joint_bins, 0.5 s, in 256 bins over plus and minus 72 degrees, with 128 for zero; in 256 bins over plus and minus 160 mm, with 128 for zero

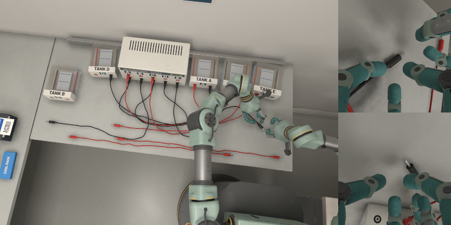R joints 75 33 -79 120 98 -111 46, 483 -93 64, 31 11 -94, 24 95 19, 26, tips 0 -21 147, 18 11 147, -18 11 147. L joints 92 11 -120 58 -47 82 -127, 520 -25 47, -42 -56 -72, -42 -58 70, 25, tips 0 20 147, 18 -10 147, -18 -11 147. Torso joints 305. Base. Camera 196 355 1242, 25 3 -97, 12 -99 0

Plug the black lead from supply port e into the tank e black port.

127 128 128 128 126 128 128 46 128 128 128 128 128 128 128 128 128 128 128 128 128 128 128 128 46 128 128 128 128 128 128 128 128 128 128 128 128 128
